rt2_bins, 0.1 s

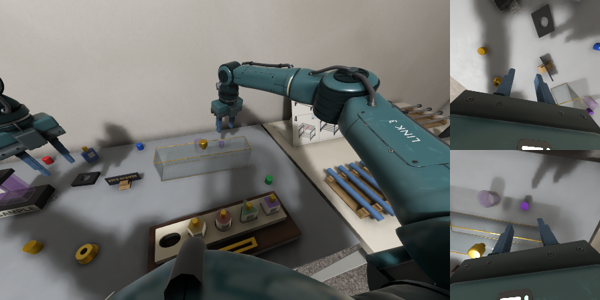R 629 -110 127, 13 6 -99, 43 -90 0, 49. L 457 366 175, 0 -1 -100, 77 -64 0, 41. Base. Camera 112 -15 460, 74 -14 -66, -18 -98 0

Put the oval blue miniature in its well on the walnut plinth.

0 134 129 116 128 128 123 141 128 128 128 128 128 128 159 128 128 128
